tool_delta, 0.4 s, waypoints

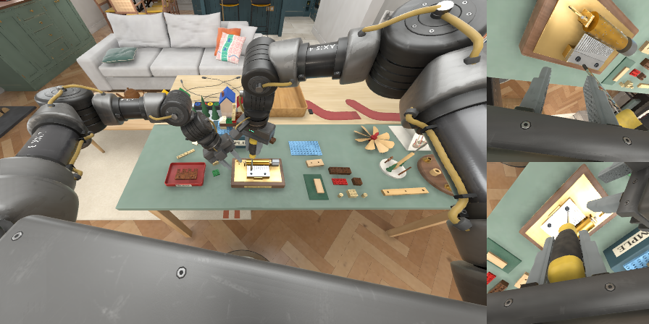R 35 439 370, -2 100 0, -86 -1 51, 29. L -37 527 373, 52 85 -6, 82 -48 32, 42. Base. Head 10 54. Camera 668, 0 81 58, 100 0 0

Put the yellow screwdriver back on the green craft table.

R513475429457508479471 L478528414493483422504 B500500500 E499500
